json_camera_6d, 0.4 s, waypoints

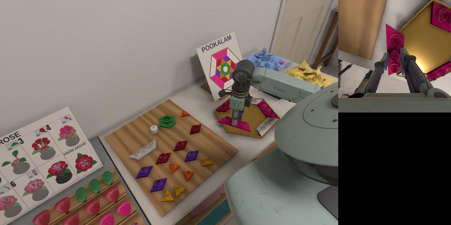R 297 30 899, 11 72 69, 50 -64 59, 27. Base. Camera 761, -12 -72 -68
{"arm": {"position": [0.297, 0.030, 0.899], "rotation": [-0.859, -0.277, 0.431, 0.500, -0.637, 0.586], "gripper": 0.027}, "base": [0.000, 0.000, 0.000]}

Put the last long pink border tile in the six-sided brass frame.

{"arm": {"position": [0.342, 0.040, 0.903], "rotation": [-0.940, -0.139, 0.311, 0.320, -0.679, 0.661], "gripper": 0.000}, "base": [0.000, 0.000, 0.000]}
